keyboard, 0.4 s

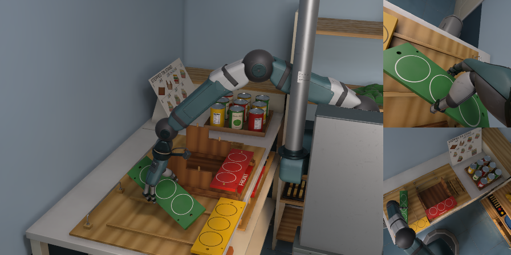R -86 854 1377, 29 86 41, -71 48 -51, 91, tips 16 -5 124, 21 102 125, 4 102 126. Base. Camera 969, 0 41 91, 100 -1 0

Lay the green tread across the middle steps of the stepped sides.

> d16 r5 w4 i1 q15 l7 x14
